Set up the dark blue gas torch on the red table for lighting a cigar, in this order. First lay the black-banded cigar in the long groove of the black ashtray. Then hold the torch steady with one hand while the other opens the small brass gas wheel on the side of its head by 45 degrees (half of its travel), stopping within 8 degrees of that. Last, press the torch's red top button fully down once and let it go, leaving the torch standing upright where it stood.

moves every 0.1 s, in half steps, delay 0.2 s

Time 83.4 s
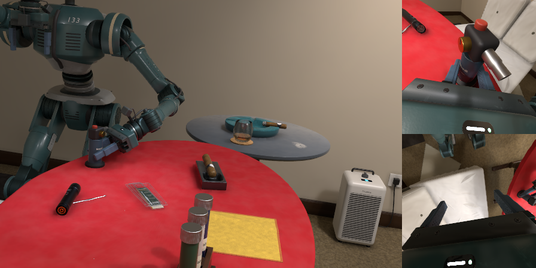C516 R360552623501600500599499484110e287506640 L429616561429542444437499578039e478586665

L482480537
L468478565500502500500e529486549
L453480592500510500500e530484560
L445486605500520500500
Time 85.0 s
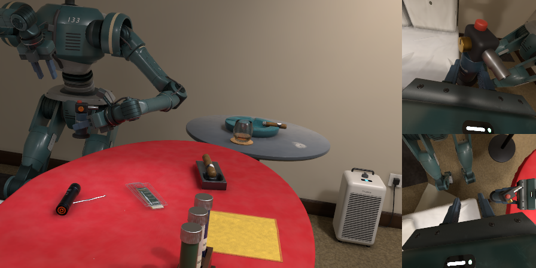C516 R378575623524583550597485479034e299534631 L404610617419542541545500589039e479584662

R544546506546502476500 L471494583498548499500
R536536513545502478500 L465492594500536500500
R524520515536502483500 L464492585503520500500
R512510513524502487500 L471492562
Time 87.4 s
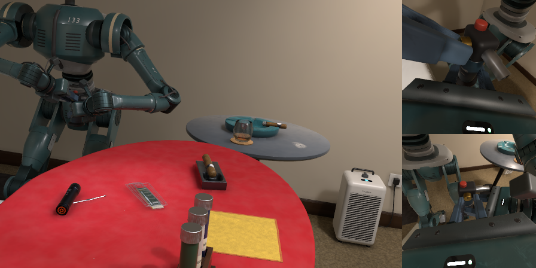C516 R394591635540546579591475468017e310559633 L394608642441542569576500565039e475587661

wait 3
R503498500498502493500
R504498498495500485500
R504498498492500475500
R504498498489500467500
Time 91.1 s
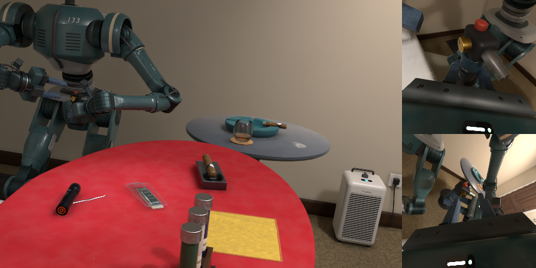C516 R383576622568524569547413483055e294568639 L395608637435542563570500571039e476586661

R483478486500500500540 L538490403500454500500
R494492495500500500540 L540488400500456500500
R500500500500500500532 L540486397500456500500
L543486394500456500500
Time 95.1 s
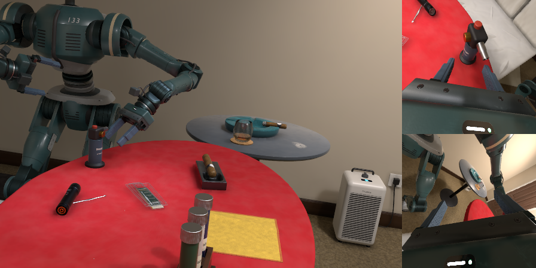C516 R380572619568524569547413483110e293565638 L444600572451575456432498573060e495558667

L481434479532490469460
R498500499 L474446472531490466460
L459466462527492471467
L445492453518494479500
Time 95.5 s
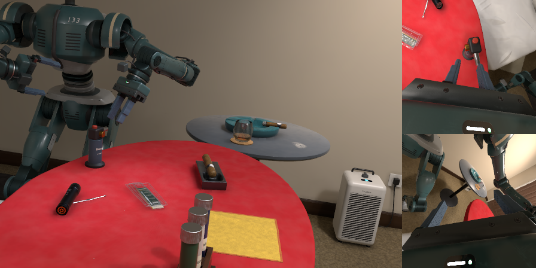C516 R380572619568524569547413483110e293564638 L441587569469590471427497568029e485560648

L447514457510498488500
L460522466
L479516482501500498500
hold
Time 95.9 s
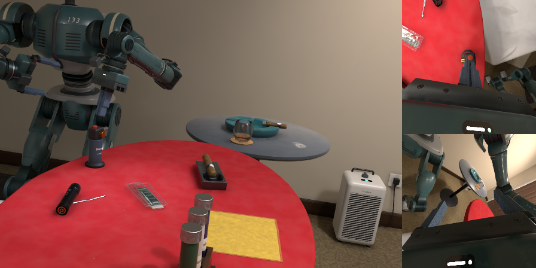C516 R380572619568524569547413483110e293564638 L431587560482597482425499566000e472561633

hold
hold
hold
L500504500
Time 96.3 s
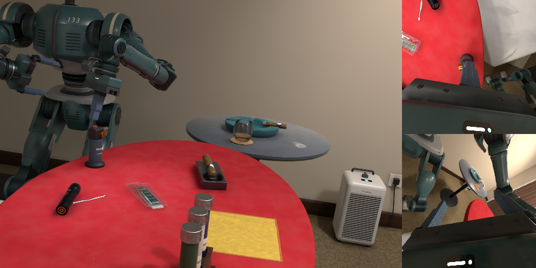C516 R380572619568524569547413483110e293564638 L429588559483597482425499566000e470561632

L498508499
L498514499
L498520499
L497522500
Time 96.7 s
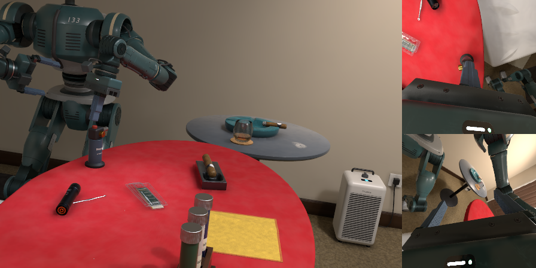C516 R380572619568524569547413483110e293564638 L429590559483597482425499566000e470561632

L497522500
L499522502
L500524500501502498500
L500524500
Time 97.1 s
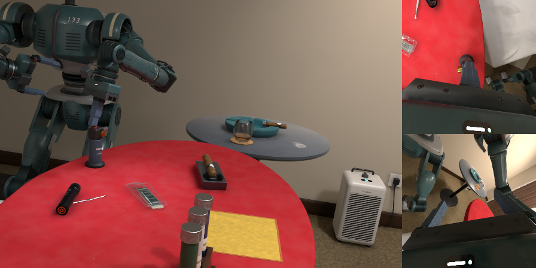C516 R380572619568524569547413483110e293564638 L429593559483597481425499566000e471563633

L499526502
hold
hold
L500512503
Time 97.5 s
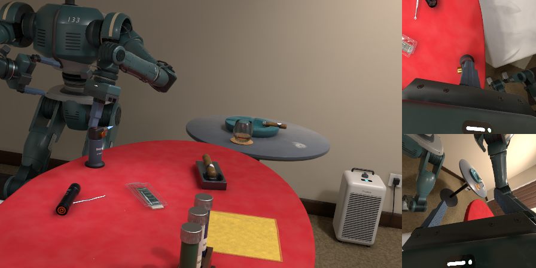C516 R380572619568524569547413484110e293564638 L429594559483597481425500567000e471563633

L499498507
L500474521
L503452539502500501540
L504446556500500500540
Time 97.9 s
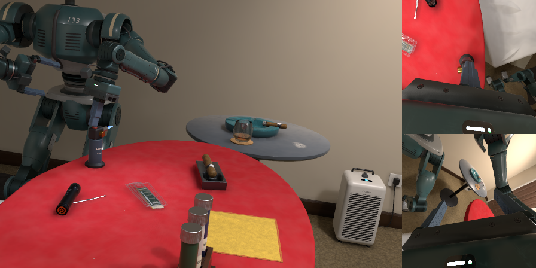C516 R380572619568524569547413483110e293565638 L429591561483597482425499567000e471562633

L503454568500500500540
L503460576501500498540
L503464576503500500540e544476538
L503462574502500501540e543470536
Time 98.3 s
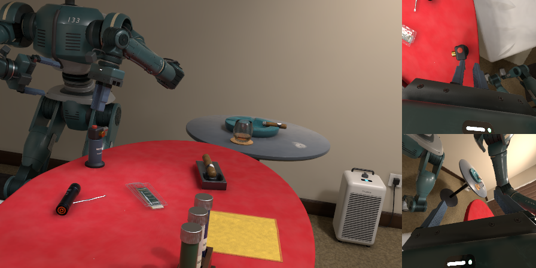C516 R380572619568524569547413483110e293564638 L430581573483597482425500567029e479559639

L503464568500500500540
L503468552500500500540
L501476535503500500540e515478513
L501488517503500500540
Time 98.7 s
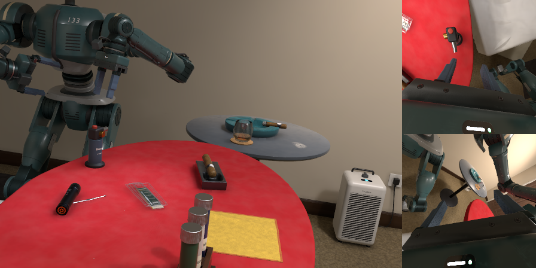C516 R380572619568524569547413483110e293565638 L430574587483597481425500566065e486554645

L500496506502500501536
L500500500
L500500500500500500500
hold
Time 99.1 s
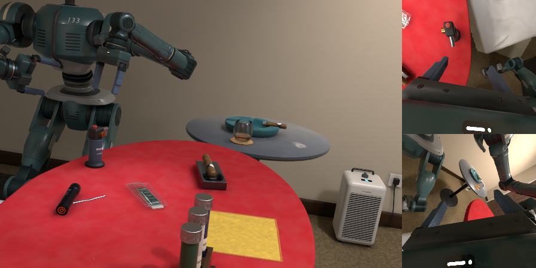C516 R380572619568524569547413483110e293564638 L430572589483597482425499566101e487552647

hold
hold
hold
hold
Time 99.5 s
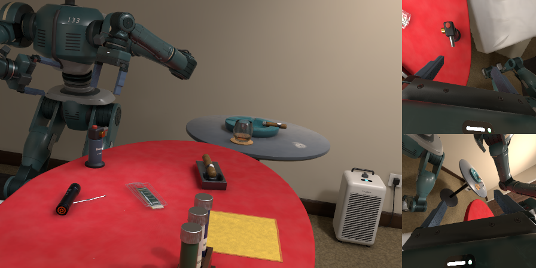C516 R380572619568524569547413483110e293564638 L430572589483597482425499566110e487552646

hold
hold
hold
hold
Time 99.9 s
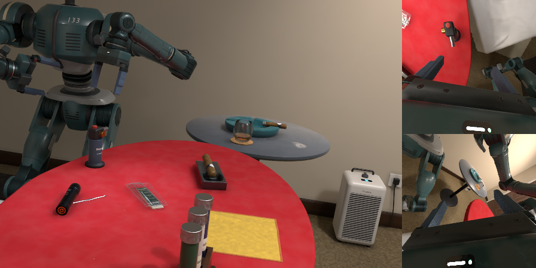C516 R380572619568524569547413483110e293564638 L430572589483597482425499566110e487552646

hold
hold
hold
hold
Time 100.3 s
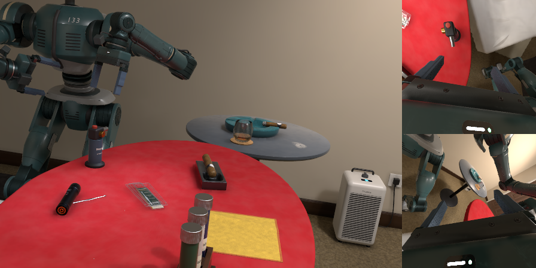C516 R380572619568524569547413483110e293564638 L430572589483597482425499566110e487552646

done
